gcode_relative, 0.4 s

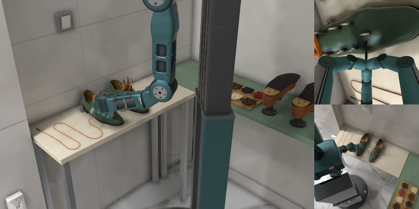R 346 -263 58, 24 -52 -82, 9 85 -52, 0, tips 0 -7 138, 7 4 138, -6 4 136. Base. Camera 149 1215 934, -4 -87 -49, -100 5 -1

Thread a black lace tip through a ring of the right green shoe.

G91 G1 X-10.1 Y-6.9 Z-1.5 A-4.5 B5.8 C-2.0 S0.0
